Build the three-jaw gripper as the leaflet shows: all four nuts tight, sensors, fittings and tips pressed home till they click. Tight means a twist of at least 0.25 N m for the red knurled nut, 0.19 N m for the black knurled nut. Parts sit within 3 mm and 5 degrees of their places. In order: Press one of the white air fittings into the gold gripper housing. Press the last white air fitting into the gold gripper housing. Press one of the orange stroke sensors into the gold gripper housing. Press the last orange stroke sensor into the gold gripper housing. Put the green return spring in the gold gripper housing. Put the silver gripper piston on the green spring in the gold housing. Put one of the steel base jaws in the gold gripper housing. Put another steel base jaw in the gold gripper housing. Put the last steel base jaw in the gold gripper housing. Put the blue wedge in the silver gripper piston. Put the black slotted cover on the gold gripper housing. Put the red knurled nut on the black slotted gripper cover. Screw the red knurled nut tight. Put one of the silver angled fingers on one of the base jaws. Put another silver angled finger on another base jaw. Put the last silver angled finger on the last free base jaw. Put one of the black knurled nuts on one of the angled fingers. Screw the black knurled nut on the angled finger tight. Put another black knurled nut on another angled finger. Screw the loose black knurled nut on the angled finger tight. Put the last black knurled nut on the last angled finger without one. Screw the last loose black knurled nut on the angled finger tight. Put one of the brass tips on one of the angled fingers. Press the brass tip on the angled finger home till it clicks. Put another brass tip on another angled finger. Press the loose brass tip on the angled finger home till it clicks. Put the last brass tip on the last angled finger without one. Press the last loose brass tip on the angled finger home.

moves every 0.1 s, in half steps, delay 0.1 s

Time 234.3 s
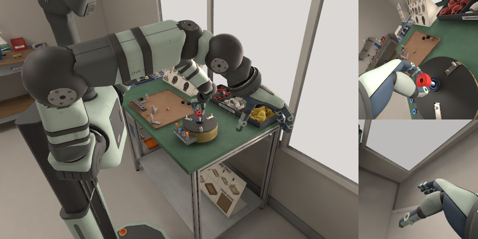C532 R541570356500600500600500505081t513490603i518589604m503589605r489590602e449525334 L517652506500600501555501416030t512483604i520440605m505441605r492464547e486553463

L497506501499500497500
hold
hold
hold
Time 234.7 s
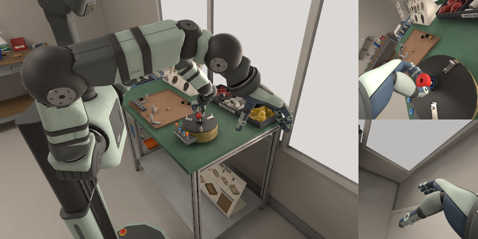C532 R541570356500600500600500505081t513490603i518589604m503589605r489590602e449525334 L517653506501600500555500416030t512483604i520440605m505441605r492464547e486553464

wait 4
L497502501
L495506503
L495510503
L497510501
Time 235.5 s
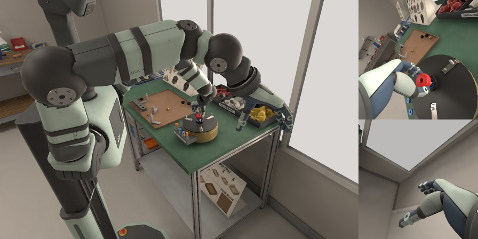C532 R541570356500600500600500505081t513490603i518589604m503589605r489590602e449525334 L516654506501600500555500416030t512483604i520440605m505441605r492464547e486554464

L498510499
L498510499
L497510501
L497510501
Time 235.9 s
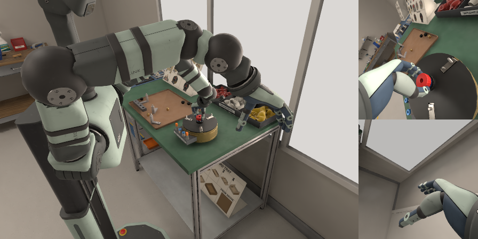C532 R541570356500600500600500505081t513490603i518589604m503589605r489590602e449525334 L517657506501600500555500416030t512483604i520440605m505441605r492464547e487555464

L497508501
Lt500483496m501508498
L496502501
hold
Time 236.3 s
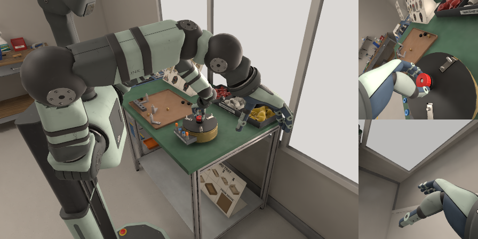C532 R541570356500600500600500505081t513490603i518589604m503589605r489590602e449525334 L517658506501600500555500416029t512483604i520440605m505441605r492464547e488556464

hold
L497500501499514502500t501480495i499510498m500509497
L497498503501530503500t501479494
L497498503502552501500m500510497
L497498503500572500500m500509497
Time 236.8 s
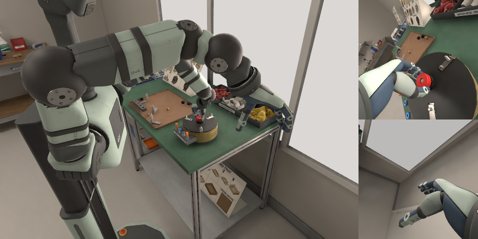C532 R541570356500600500600500505081t513490603i518589604m503589605r489590602e449525334 L517658506500600501546501411029t512483604i520441605m505441605r492464547e487555463

L497498503500590500500
L497498503500604500500t501481495
L497498501500610500500
L497498501500610500500t501483496i498509498m500508498e488478536
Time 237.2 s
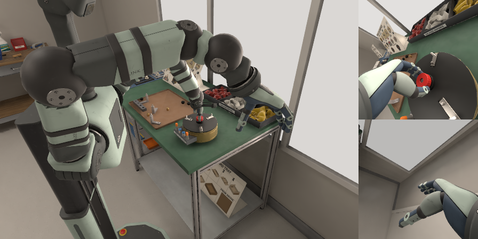C532 R541570356500600500600500505081t513490603i518589604m503589605r489590602e449525334 L517658506500600501483501401029t513482604i520440605m506441605r492464547e484550459

L497500501500600500500t500484496e492484550
L497500501498588499500i499508498
L496498501498582499500t500485497m500507498e484490592
L496498501498582499500
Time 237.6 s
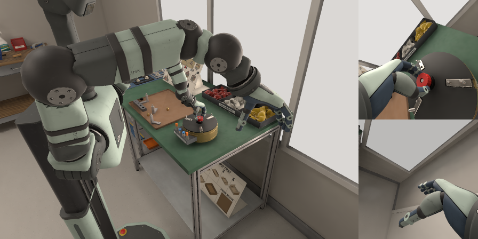C532 R541570356500600500600500505081t513490603i518589604m503589605r489590602e449525334 L517658507500600501420500440029t513482604i520440605m506441606r492464547e481545470

L497500501499582502500
L497500501499590502500
L496500499498602499500
L496500499498610499500
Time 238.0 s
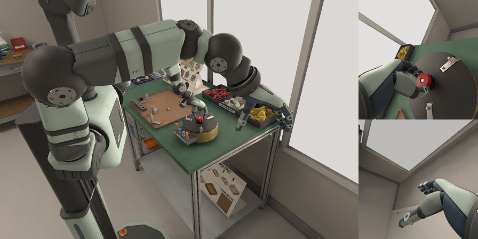C532 R541570356500600500600500505081t513490603i518589604m503589605r489590602e449525334 L516658507499600502400499499029t513482604i520440605m506441606r492464547e476546490

L496500501497612501500
L496500501499612502500
L496500501500612500500
L494500500500598500500
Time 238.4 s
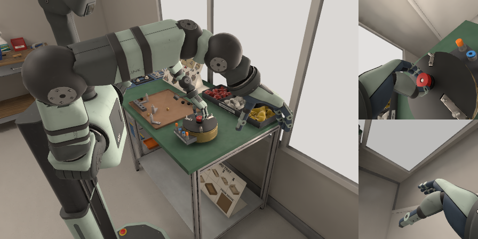C532 R541570356500600500600500505081t513490603i518589604m503589605r489590602e449525334 L517658507500600501431499573029t513482604i520440605m506440606r492464547e476555502

L494500500499574502500
L493500502499546502500
L493498502500520500500
hold
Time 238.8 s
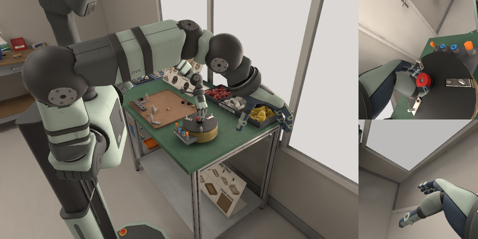C532 R541570356500600500600500505081t513490603i518589604m503589605r489590602e449525334 L517658507500600500483500598029t512482604i520440605m506440606r492464547e480564505

hold
L496498499500500500500
Lt503486497m500509497
hold
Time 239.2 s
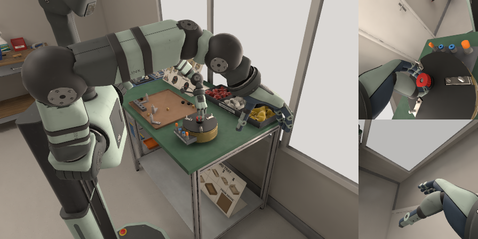C532 R541570356500600500600500505081t513490603i518589604m503589605r489590602e449525334 L517658507501600500485500599029t512482604i520440605m506440606r492464547e480565505

hold
hold
L496498499500500500500
hold
hold
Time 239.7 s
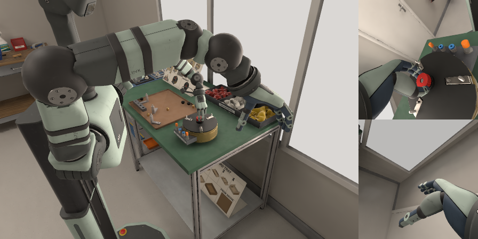C532 R541570356500600500600500505081t513490603i518589604m503589605r489590602e449525334 L517658507501600500486500599029t512482604i520440605m506440606r492464547e480565505

hold
L496498501501496503500t502491498i499506499m500505498
L495498503501494503500t500498500i500501500m500501500
L493500502501486503500t500501500i500499500m500499500
L494500500501474503500
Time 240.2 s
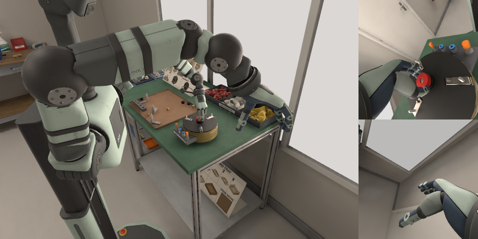C532 R541570356500600500600500505081t513490603i518589604m503589605r489590602e449525334 L517658507500600501481500598032t511483605i521438605m505438606r492464547e480564505

L496500501500454500500t501501500i500499500
L497498501500434500500t501501500m500500499
L498498499500414500500t501504500i500496500m500497500
L500498500502396501500t500507500i499492500m500493499r500501503
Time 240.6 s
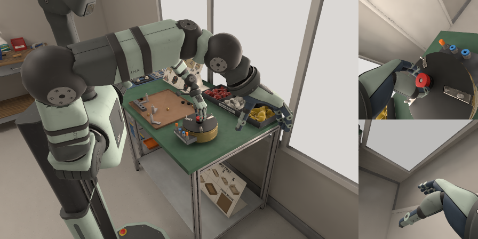C532 R541570356500600500600500505081t513490603i518589604m503589605r489590602e449525334 L516659507499600500446499584035t512484604i521437606m506436606r492464547e478559504

L500498500502390501500i499492499m500493499r500502505
L498498499500390500500i499497500m500496499r500502506
L496498499501396498500m500499500r500501505
L499498497503402499500t501500500m500501500
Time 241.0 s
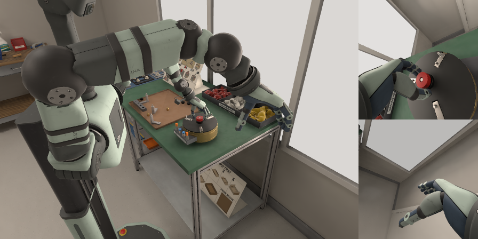C532 R541570356500600500600500505081t513490603i518589604m503589605r489590602e449525334 L516659507499600500402499518048t512490604i520430605m506430605r492466552e474549498

L499498497503408499500i500501500r500500502e518480422
L501496498501414498500e513486430
L501496498500418500500r500500501
L500498500500414500500
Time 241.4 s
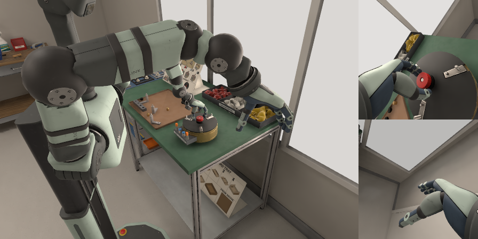C532 R541570356500600500600500505081t513490603i518589604m503589605r489590602e449525334 L516658507500600500412500452047t513490604i520431605m506431605r492466555e477544483

L501500498502412501500
L501500498502406501500
L501500498500396500500
L498500499500390500500
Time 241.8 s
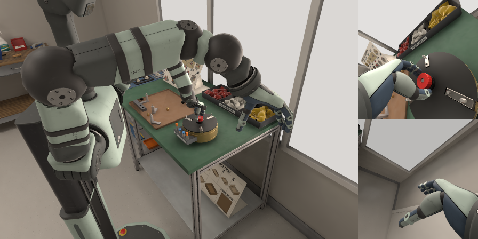C532 R541570356500600500600500505081t513490603i518589604m503589605r489590602e449525334 L516658507500600501462500408047t513490604i520431605m506431605r492466555e482547465

L497500501500388500500
L497502501500390500500
L498502499500394500500
L498500499500418500500
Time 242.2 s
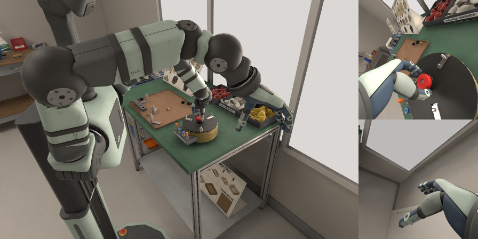C532 R541570356500600500600500505081t513490603i518589604m503589605r489590602e449525334 L517658507500600501552500414047t513490604i520431605m506431605r492466555e488556466

L497498501499452502500
L496498499499478502500
hold
hold
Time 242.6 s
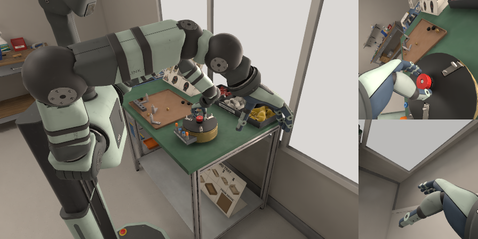C532 R541570356500600500600500505081t513490603i518589604m503589605r489590602e449525334 L517658507499600501570501429047t513490604i520431605m506431605r492466555e489559469

L497500501
hold
hold
L498500499501504498500t500498500i500502500m500501500
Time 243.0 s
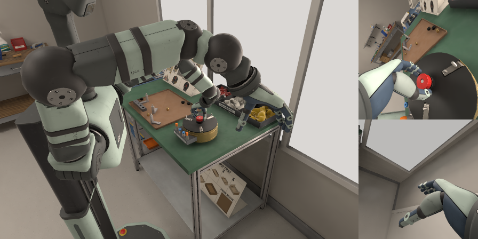C532 R541570356500600500600500505081t513490603i518589604m503589605r489590602e449525334 L517658507499600501570501428047t513490604i520431605m506431605r492466555e489559469

L498500499501510498500t500495500i500505500m500505500
L498500499500518500500t500491500i500509500m500508500
L497498501500526500500t500495500i500505500m500510500
L497498501500542500500t500496500i500505500m500505500
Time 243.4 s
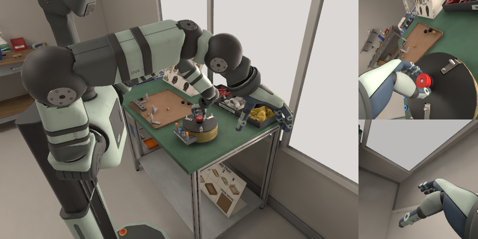C532 R541570356500600500600500505081t513490603i518589604m503589605r489590602e449525334 L517658507500600501562501422035t513485605i520437605m506436605r492466555e489558468

L497498501500560500500t500501500i500501500
L497498501500582500500t500489498i499506499m500503499r500500499
L497498501500600500500t501477494i499511498m499509497r500500497
L496500501500608500500t501468489i499514496m499513495
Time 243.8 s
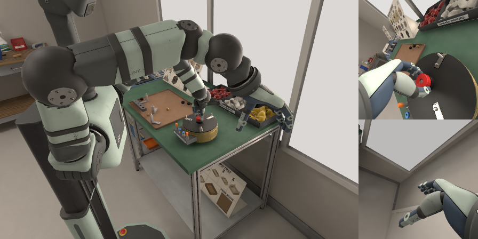C532 R541570356500600500600500505081t513490603i518589604m503589605r489590602e449525334 L517658507500600501505501400030t514483604i520441605m505440605r492466554e485551463

L495500503498610499500t501470489
L495498503498606499500t500471490i498515496m500514495r500500498
L494498504501598498500t499475492i498514497m500513496r500500498e486482554
L496500505501592498500t499477493i498513497m500512496r500500498
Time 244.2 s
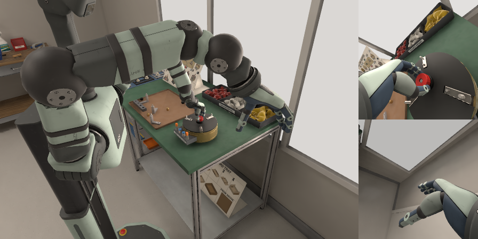C532 R541570356500600500600500505081t513490603i518589604m503589605r489590602e449525334 L517658506500600500439500421028t515481604i520441605m505440605r492466552e482546467

L496498505500586500500t498480494i499511497m500510497r500500498
L496500505500584500500t497485496i499508498m500507498r500500498
L496500505500586500500t497488497i499507498m500506498r500500498
L496500505500588500500t497489498i499506499m500505499r500499498
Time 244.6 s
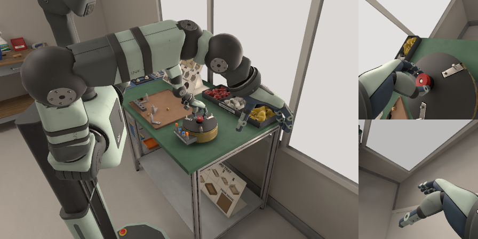C532 R541570356500600500600500505081t513490603i518589604m503589605r489590602e449525334 L516659506500600501402500482029t514482604i520441605m505440605r492466549e475544490

L498500506500594500500
L498500506500604500500t498485497i499508498m500507498
L499500504500610500500t498484496m500508498r500499499
L499500504500612500500
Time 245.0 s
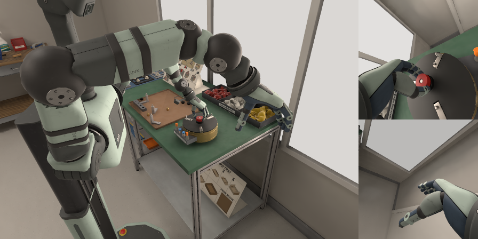C532 R541570356500600500600500505081t513490603i518589604m503589605r489590602e449525334 L516659506500600501411500545029t514482605i521441605m505440605r492465548e472549501

L499500504500612500500t498485496m500507498
L499500504500606500500
L499500504499584502500
L499500504501550503500t498484496i498508498m500508497
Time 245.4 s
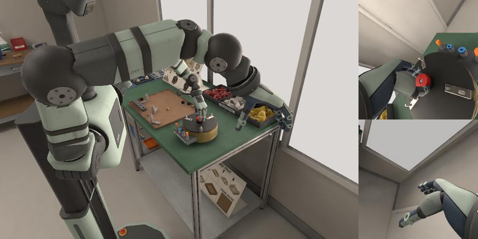C532 R541570356500600500600500505081t513490603i518589604m503589605r489590602e449525334 L516659506501600500469500595029t514482604i521441605m505440605r492464547e476560506

L499498504502522501500t498483496i498509498m500509497
hold
Lt498482495i498510498m500510497
L499500502500500500500
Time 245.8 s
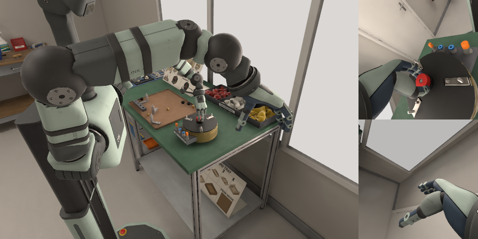C532 R541570356500600500600500505081t513490603i518589604m503589605r489590602e449525334 L516659506500600501485499599029t513482604i520441605m506439605r492464547e478564507

hold
L498498499
hold
hold
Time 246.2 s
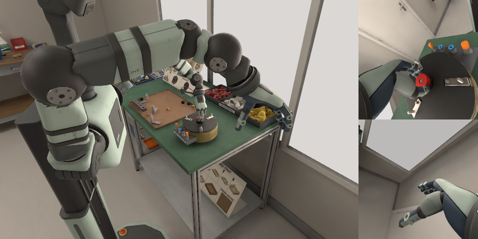C532 R541570356500600500600500505081t513490603i518589604m503589605r489590602e449525334 L516659506500600500485500599029t513482604i520441605m506440605r492464547e478564507

hold
L499498502t499489498i499506499m500506499
L501498503500498500500t500498500i500501500m500501500
L501498503500488500500t500501500i500499500m500499500
L499500502502476501500
L499500502502456501500t500501500i499499500m500499500
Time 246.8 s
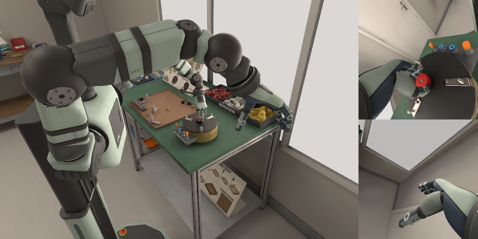C532 R541570356500600500600500505081t513490603i518589604m503589605r489590602e449525334 L516659506500600500481500598032t513483605i521440606m506438606r492464547e478563507

L499498502500434500500
L497498501500412500500t500504500i499497500m500496500
L496498501500398500500t500507500i499493500m500493500r500501503
L496498501500390500500t500506500i500493500r500501504
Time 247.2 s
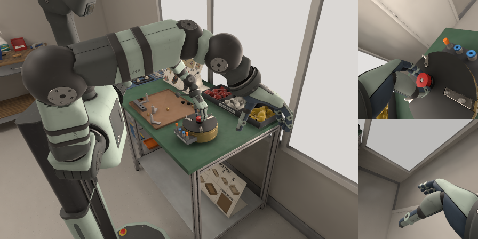C532 R541570356500600500600500505081t513490603i518589604m503589605r489590602e449525334 L517659507500600500438500579035t513485605i520437606m506437606r492464547e474556506

L498498499500392500500i500496500m500497500r500500505
L499498497500396500500r500501505
L499498497500402500500r500501504
L501498498503408499500r500501503e524480422
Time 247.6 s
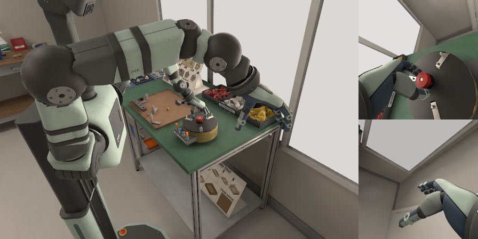C532 R541570356500600500600500505081t513490603i518589604m503589605r489590602e449525334 L516659507499600500400499509047t513490605i520431606m506431606r492465552e472546498

L501498498503414499500
L501498498500416500500
L498498499500416500500
L498500499500412500500
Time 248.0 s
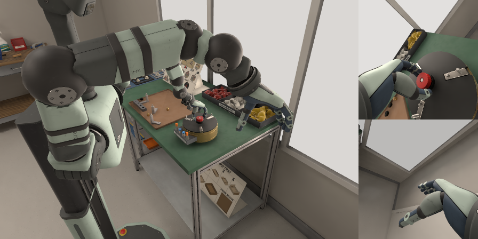C532 R541570356500600500600500505081t513490603i518589604m503589605r489590602e449525334 L516658507500600500421500439047t513490605i520431606m506431606r492466555e479544475

L500500500500406500500
L500500500500396500500
L500500500500390500500
L500500500500388500500
